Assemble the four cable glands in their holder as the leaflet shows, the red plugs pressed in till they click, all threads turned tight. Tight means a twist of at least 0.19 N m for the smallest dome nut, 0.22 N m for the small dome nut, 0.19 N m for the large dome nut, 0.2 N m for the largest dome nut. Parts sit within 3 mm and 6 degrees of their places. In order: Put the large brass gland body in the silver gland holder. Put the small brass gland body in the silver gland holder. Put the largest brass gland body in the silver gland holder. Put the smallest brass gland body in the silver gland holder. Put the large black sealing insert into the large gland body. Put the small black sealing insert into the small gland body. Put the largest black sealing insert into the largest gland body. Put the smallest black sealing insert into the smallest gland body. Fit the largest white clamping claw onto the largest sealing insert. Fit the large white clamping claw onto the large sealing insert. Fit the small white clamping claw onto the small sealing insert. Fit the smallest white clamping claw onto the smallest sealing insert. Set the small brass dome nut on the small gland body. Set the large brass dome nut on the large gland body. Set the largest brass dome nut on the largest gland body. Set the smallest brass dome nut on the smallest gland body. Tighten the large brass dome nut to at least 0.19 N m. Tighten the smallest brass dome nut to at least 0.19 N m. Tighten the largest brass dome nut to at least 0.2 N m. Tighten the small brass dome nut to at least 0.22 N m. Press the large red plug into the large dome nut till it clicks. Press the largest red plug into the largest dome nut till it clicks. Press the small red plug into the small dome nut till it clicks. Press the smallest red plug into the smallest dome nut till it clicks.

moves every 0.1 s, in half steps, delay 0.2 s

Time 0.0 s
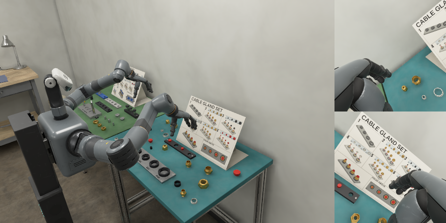C528 R500679539499600500581500559096t517487622i529606624m506607625r482607621e448639439 L446668639499600500419499441096t517513622i529394623m506393625r482393621e349662650

hold
R500496500 L500496500
R500486500e500488500 L500488500e500488500
R500474500e500472500 L500474500e500474500
R498462499e500460500 L498462499e500462500
R498452499e500456500 L498452499e500454500
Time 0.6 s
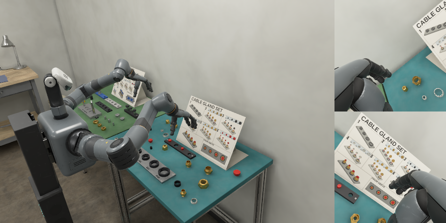C528 R500676539499600500581500559096t517487622i529606624m506607625r482607621e448636439 L446665640499600500419499441096t517513622i529394623m506393625r482393621e349659650

R500448500e500458500 L501448498e502452499
R500452500e500460500 L500452500e502456499
R500460500e500462500 L500458500e500462500
R500462500e500462500 L500462500e500464500
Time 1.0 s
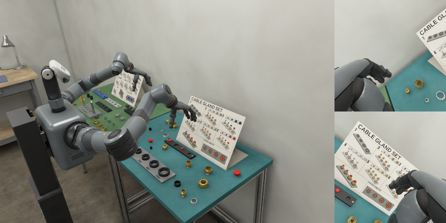C528 R500665539499600500581500559096t517487622i529606624m506607625r482607621e448627439 L446654639499600500419499441096t517513622i529394623m506393625r482393621e349649650

R500462500e500462500 L500462500e500462500
R500462500e500462500 L500462500e500462500
R500464500e500462500 L500464500e498464499
R500462500e500462500 L500464500e498462499
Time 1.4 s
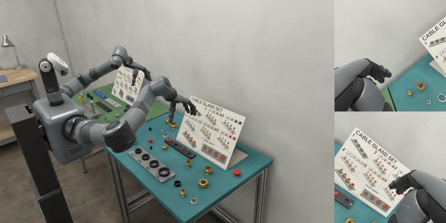C528 R500657539499600500581500559096t517487622i529606624m506607625r482607621e448619439 L446646639499600500419499441096t517513622i529394623m506393625r482393621e350641650

R500462500e500462500 L500462500e500462500
R500462500e500462500 L498462499e500464500
R500462500e500462500 L498462499e500462500
R498464499e500464500 L500464500e500462500
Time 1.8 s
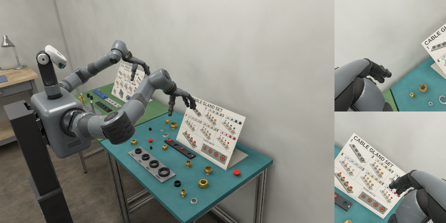C528 R500649539499600500581500559096t517487622i529606623m506607625r482607621e448612439 L446639639499600500419499441096t517513622i529394623m506393625r482393621e349635650

R498462499e500462500 L500462500e500462500
R500466500e500460500 L500464500e498464499
R500474500e498460499 L500474500e496466501
R500486500e499476498 L500486500
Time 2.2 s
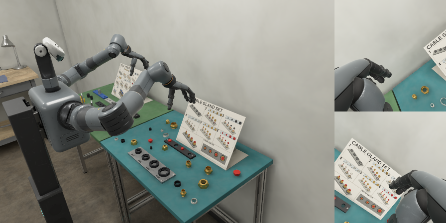C528 R500640539499600500581500559096t517487622i529606623m506607625r482607621e448602439 L446630639499600500419499441096t517513622i529394623m506393625r482393621e349625650

hold
hold
hold
hold
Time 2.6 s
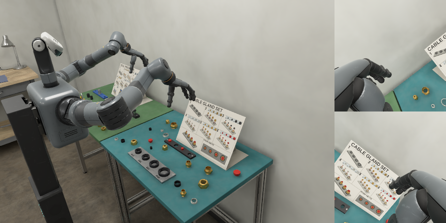C528 R500639539499600500581500559096t517487622i529606623m506607625r482607621e448599439 L446628639499600500419499441096t517513622i529394623m506393625r482393621e349622650

hold
B500500494
B500500479
R501498498 L501500498 B500500460
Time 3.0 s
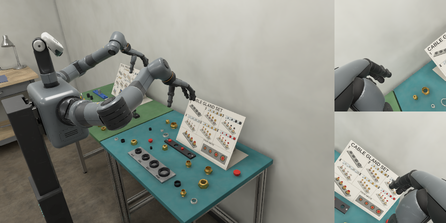C528 R500639539499600500581500559096t517487622i529606623m506607625r482607621e448599439 L446628639499600500419499441096t517513622i529394623m506393625r482393621e349622650

R502500494 L504500495 B500500447
R503500490 B500500446
B500500454
B500500472
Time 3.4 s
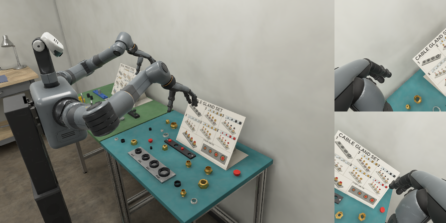C528 R501639521499600500587500549096t517487622i529606623m506607625r482607621e439599430 L459628627499600500413499451096t517513622i529394623m506393625r482393621e361622650

R496498507
R497498512 L495500511
hold
hold
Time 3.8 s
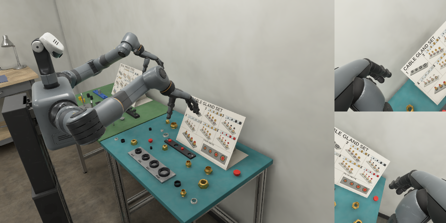C528 R501639509499600501591500542096t517487622i529606623m506607625r482607621e429598421 L467628618499600500409499458096t517513622i529394623m506393625r482393621e374622648

hold
hold
hold
hold
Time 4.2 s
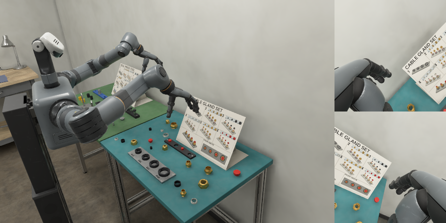C528 R501639511499600501590500543096t517487622i529606623m506607625r482607621e430599422 L466628619499600500410499457096t517513622i529394623m506393625r482393621e373622648

hold
hold
Lr500505501
Lr502527499
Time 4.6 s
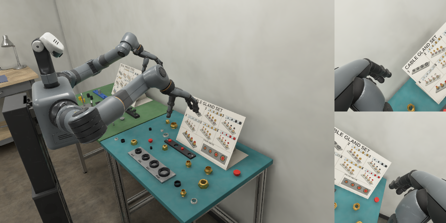C528 R501639511500600500590500543096t517487622i529606623m506607625r482607621e430599422 L466628620499600500409499458096t517513622i529394623m506393625r482393621e373622648

Lr505559478
Lr504557453
Lr502532450
hold
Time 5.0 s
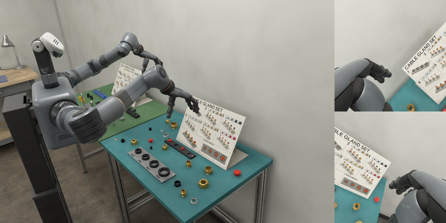C528 R501639510499600501590500543096t517487622i529606623m506607625r482607621e430599422 L466628619499600500409499458096t517513622i529394623m506393625r486442609e373622648

hold
Lr500500497
hold
Rr500495501
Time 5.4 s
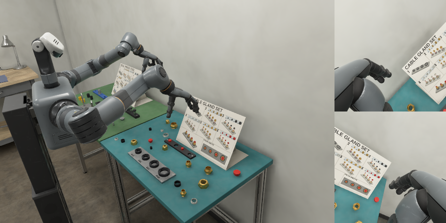C528 R501639510499600501590500543096t517487622i529606623m506607625r482607621e430599422 L466628619499600500409499458096t517513622i529394623m506393625r487460567e373622648

Rr502473499
Rr505441478
Rr504443453
Rr502468450
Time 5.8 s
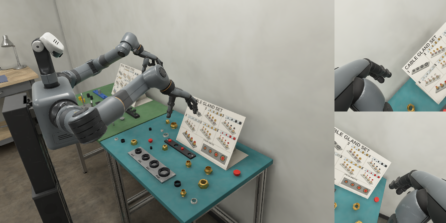C528 R501639510499600501590500543096t517487622i529606623m506607625r484586621e430599422 L466628619499600500409499458096t517513622i529394623m506393625r487460567e373622648

hold
Rr500498492
Rr500500497
R503502503t500504501i500496501m500496500 L503502505t500496501i500504501m500504500
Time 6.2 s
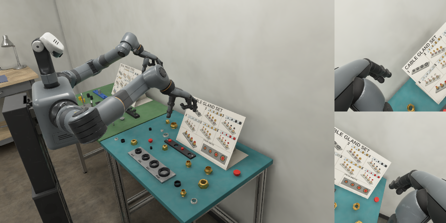C528 R501639510499600501590500543096t517487622i529606623m506607625r487540569e430599422 L466628619499600500409499458096t517513622i529394623m506393625r487460567e373622648

R514508510t500510502i499491501m500490500 L508508515t500490502i499509501m500510500
R524520517500502500500t500510501i499489501m500488500 L515518527t500490501i499511501m500512500
R533538524t500512500i499488500m500488500 L521534537t500488500i499512500m500512500
R535554524500502500500t500512500i499489500m500488500 L524552540t500488500i499511500m500512500
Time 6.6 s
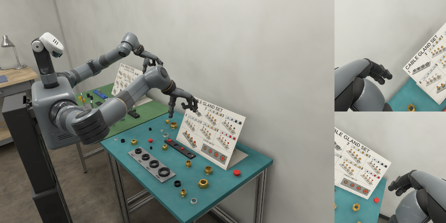C528 R503640512500600501591500542089t517494623i528598625m506600625r487540567e432600423 L467629621499600500409499458089t517506623i528402625m506400625r487460567e373622648

R531566523500504500500t500512500i499489500m500488500 L525568542500498500500t500488500i499511500m500512500
R529572521t500514500i499489500m500488500 L524580540t500493500i499511500m500512500
R528574520499502498500t500512500i499489500m500488500 L521586537t500494500i500504500m500505500
R526574520501502498500t500507500i500498500m500497500r500500499 L519588535t500496500i500504500m500504500
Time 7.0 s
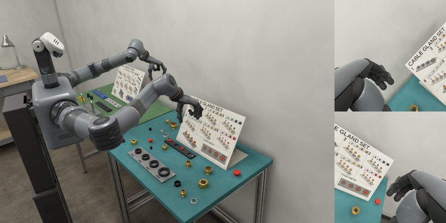C528 R510652517499600501592501540059t517509624i527584625m506584625r487540567e441610427 L473642630498600500410499457059t517491624i527416625m506416625r487460567e371626649

R524576517500502500500t500498500i500499500m500499500r500500499 L519590535t500496500
R522574517500504500500t500502500i500497500m500497500r500501500 L520588533501498498500t500499500i500501500m500501500e490528497
R522576517t500509499i499493499m500494499r500500499 L518588532t500491499i500505499m500505499r500500498
R522576517501502498500t500501500i500498500m500499500r500500501e516538523 L517590530t499500500i500501500m500501500r500500499
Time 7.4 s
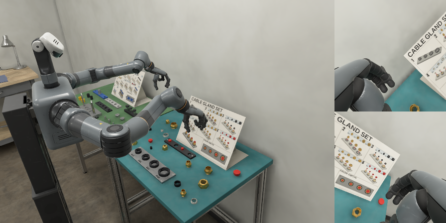C528 R516671521499600500592501538044t517516624i526577625m506577625r487540566e447623433 L478664639499600500410499456049t517486624i526421625m506421625r487460567e369635648

R521576514501502498500t500502500i500498500m500498500 L517592530t499500500r500500501
R521576514501502498500t500498500i500501500m500501500 L517590530r500500501
R521578514501504498500 L517592530i500499500m500499500
R521576514t500499500 L517590528499498498500
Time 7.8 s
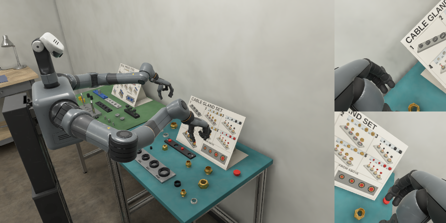C528 R520685524499600500593501537037t517520623i526573625m506574624r487540567e450629436 L481681644499600500410499456045t517484623i526423625m506423625r487460567e369641647

R520576516500502500500 L515590527
R520578516500502500500 L515592529
R521578514501504498500 L517592530
R519576514 L517588528e525524476
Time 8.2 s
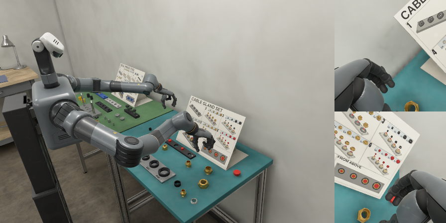C528 R526704528499600500594501535038t517520623i526574624m506574624r487540567e452642445 L485704651499600499410499456046t516485623i526422625m506422625r487460567e372650642

R519574514 L514580525500498500500e525518476
R518564511500502500500 L513564520
R514548510 L510548515501498498500
R509532507501502498500e503512519 L506532510
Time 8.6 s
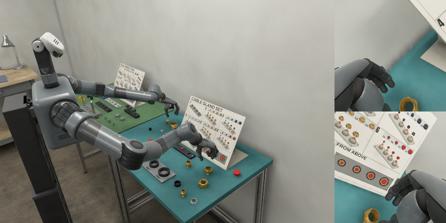C528 R530719531499600500594501533038t517520623i526574624m506574624r487540567e453649451 L487719656499600499411498455046t516485623i526422625m506422625r487460567e377654638

R503514503 L501514504
hold
hold
hold
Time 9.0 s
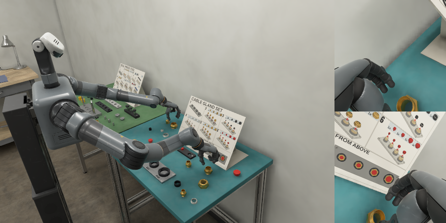C528 R531725532500600500595500532038t517520623i526574624m506574624r487540567e453652455 L489725658500600499411499455046t516485623i526422625m506422625r487460567e380656634

R501518498
R499538498500498500500
R499542498500496500500
R499534498
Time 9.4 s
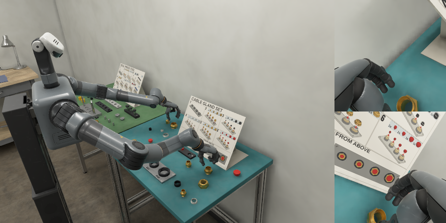C528 R531729532500600500595500533038t517520623i526574624m506574624r487540567e453654456 L489725658500600499411500455046t516485623i526422625m506422625r487460567e380656634

R499526498
R498516499
R500508500
R500506500
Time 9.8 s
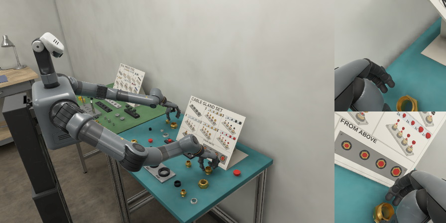C528 R531734532500600500594500534038t517520623i526574624m506574624r487540567e452656458 L489725658500600499411500455046t516485623i526422625m506422625r487460567e380656634

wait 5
R499498502
hold
hold
hold
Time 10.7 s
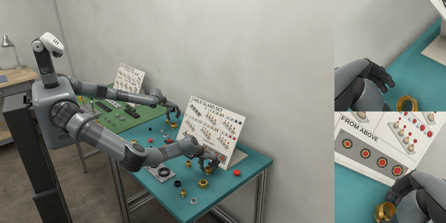C528 R531735532500600500594500534038t517520623i526574624m506574624r487540567e452657459 L489725658500600499411500455046t516485623i526422625m506422625r487460567e380656634

Rt500505500i500496500m500496500
hold
Ri500496500m500496500
Rt500504500i500496500m500496500
Rt500499500i500496500m500496500
Rt500498500i500496500m500496500
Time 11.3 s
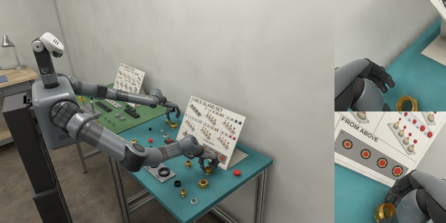C528 R531735532500600500594500534030t517524623i526570624m506570624r487540567e452657459 L489725658500600499411500455046t516485623i526422625m506422625r487460567e380656634

Rt500499500i500501500m500501500
Rt500506499i500499499m500499499r500500499
Rt501512498i500496499m500497499r500500497
Rt501514497i500494499m500495498
